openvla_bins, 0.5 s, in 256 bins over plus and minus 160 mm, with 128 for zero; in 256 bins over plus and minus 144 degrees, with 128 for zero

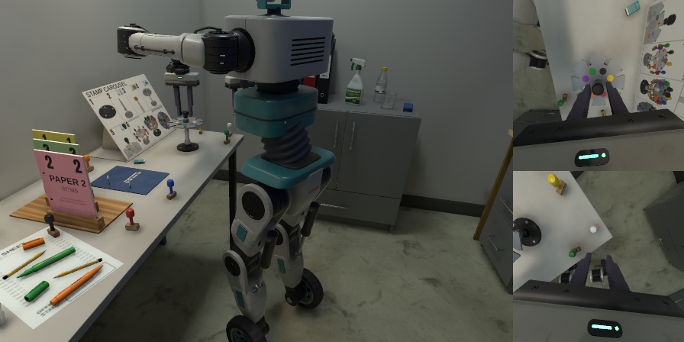R -75 -267 1491, -3 90 44, 85 -21 47, 36. L -301 -244 1370, -2 89 45, -99 -8 11, 37. Base. Camera 1313, 2 -90 -44

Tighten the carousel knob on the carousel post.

128 128 128 128 128 128 71 127 128 129 129 92 110 74 128 128 128
